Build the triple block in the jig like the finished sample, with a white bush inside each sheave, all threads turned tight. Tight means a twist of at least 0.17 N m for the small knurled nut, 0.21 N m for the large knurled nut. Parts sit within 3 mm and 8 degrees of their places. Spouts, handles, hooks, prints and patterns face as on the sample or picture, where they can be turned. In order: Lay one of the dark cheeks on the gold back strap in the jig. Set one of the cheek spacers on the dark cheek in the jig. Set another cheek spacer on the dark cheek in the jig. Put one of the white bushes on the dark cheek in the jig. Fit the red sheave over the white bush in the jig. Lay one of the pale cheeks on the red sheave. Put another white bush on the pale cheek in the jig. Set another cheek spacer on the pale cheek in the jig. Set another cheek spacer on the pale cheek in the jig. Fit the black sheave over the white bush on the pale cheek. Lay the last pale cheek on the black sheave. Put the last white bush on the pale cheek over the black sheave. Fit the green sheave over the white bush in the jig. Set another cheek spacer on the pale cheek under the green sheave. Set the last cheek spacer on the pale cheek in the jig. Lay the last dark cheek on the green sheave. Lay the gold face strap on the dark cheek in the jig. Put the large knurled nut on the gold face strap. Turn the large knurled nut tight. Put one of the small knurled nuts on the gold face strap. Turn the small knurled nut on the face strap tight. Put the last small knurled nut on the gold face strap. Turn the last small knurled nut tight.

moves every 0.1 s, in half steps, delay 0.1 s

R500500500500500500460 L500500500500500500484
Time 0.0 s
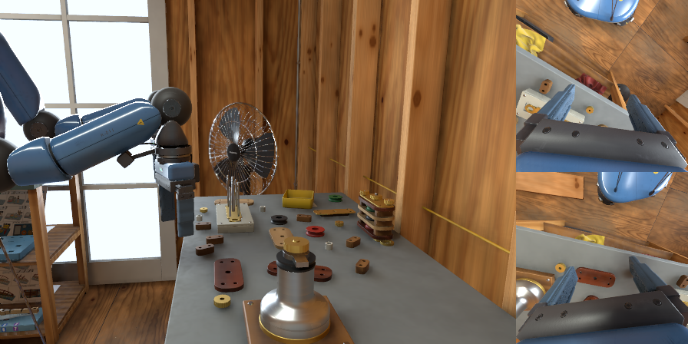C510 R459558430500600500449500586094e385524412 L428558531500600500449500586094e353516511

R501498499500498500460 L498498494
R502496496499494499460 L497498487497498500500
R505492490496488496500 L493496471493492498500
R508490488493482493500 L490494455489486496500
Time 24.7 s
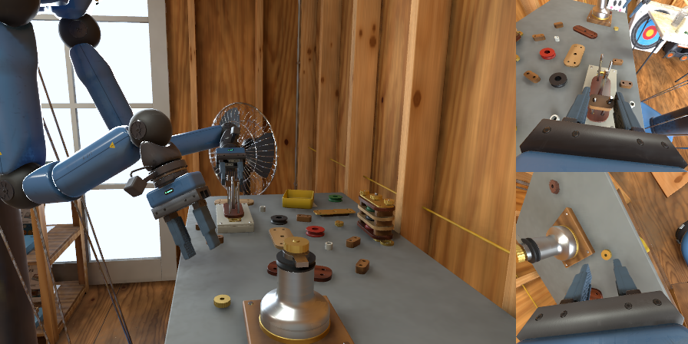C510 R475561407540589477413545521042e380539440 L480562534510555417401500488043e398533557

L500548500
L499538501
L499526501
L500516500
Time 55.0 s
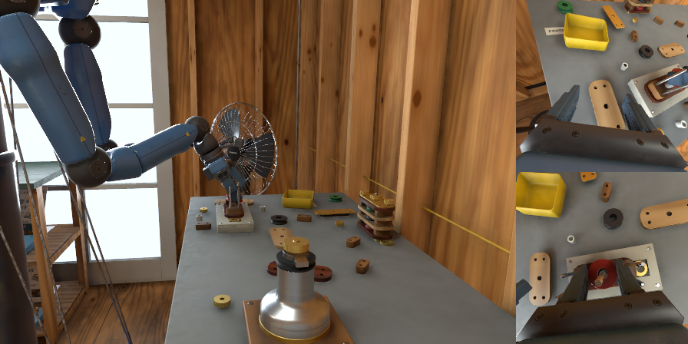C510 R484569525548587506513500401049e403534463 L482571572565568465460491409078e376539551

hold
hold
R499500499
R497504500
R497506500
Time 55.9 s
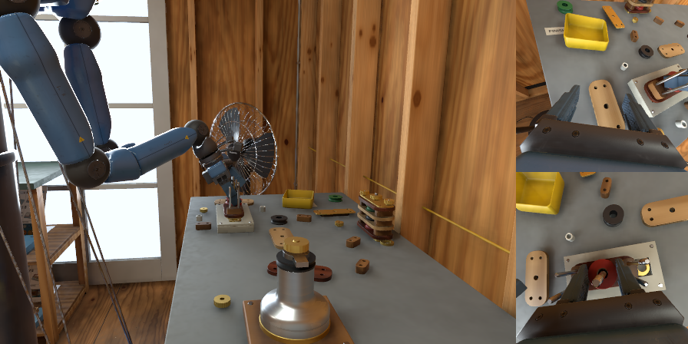C510 R483572525548587506513500401049e402534462 L482571572565568465460491409078e376539551

R500506500501500492500
R499508501501500489500
R499508501502500490500
R499508499502500493500
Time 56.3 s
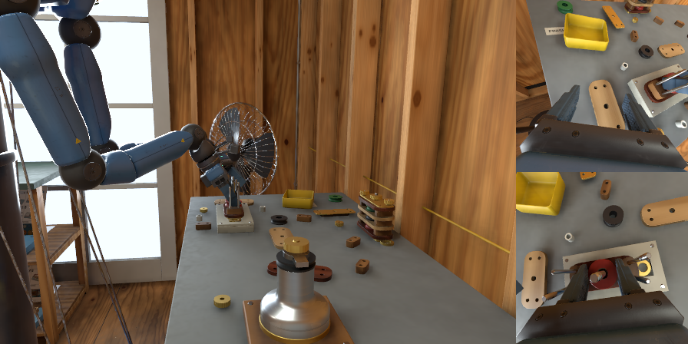C510 R483574525554584507513500401049e399535460 L482571572565568465460491409078e376539551

R500508500500500494500
hold
hold
hold
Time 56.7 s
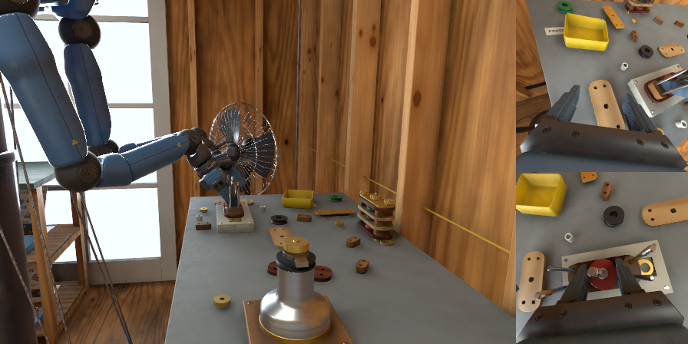C510 R483575525557582507513500401049e399535460 L482571572565568465460491409078e376539551

R499500499500500500510
R499500499500500500504
hold
hold
hold
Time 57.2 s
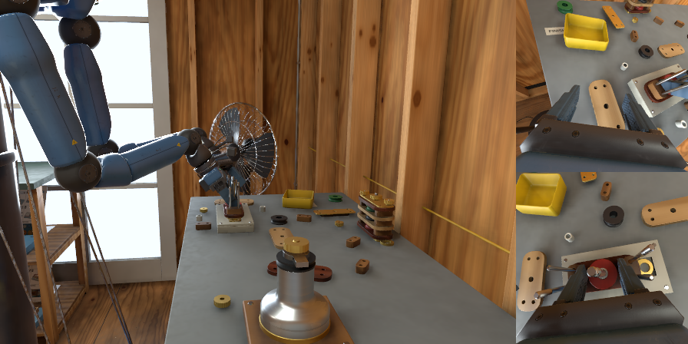C510 R483575525557582507513500401058e399535460 L482571572565568465460491409078e376539551

hold
hold
hold
hold
hold
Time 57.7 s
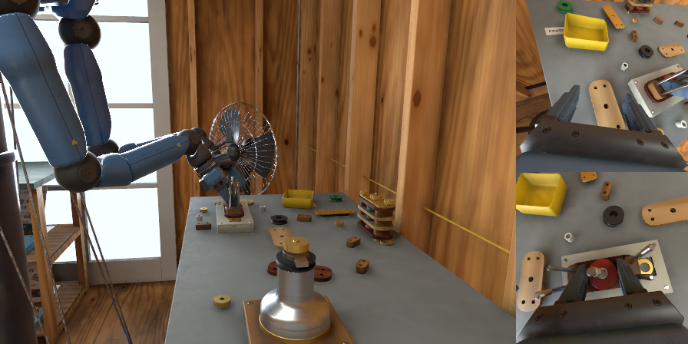C510 R483575525557582507513500401053e399535460 L482571572565568465460491409078e376539551

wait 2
R500492500 L499500499501496499500
R500482500 L496502496502490496500
R500466500 L493504493503482495500
R500452500 L491504490503476492500
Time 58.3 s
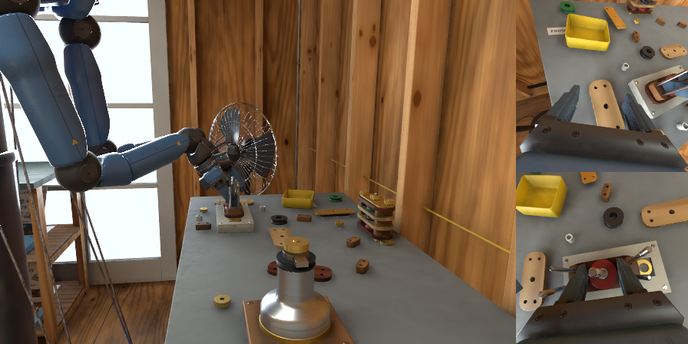C510 R483572525557582507513500401053e399535460 L482572571568567470465493407078e371539549

R500434500 L489504488504468489500
R499418499500500500485 L488504489505462488500
R489412494500498500500 L488504489505466488500
R474422488500492500500 L489504491504472489500
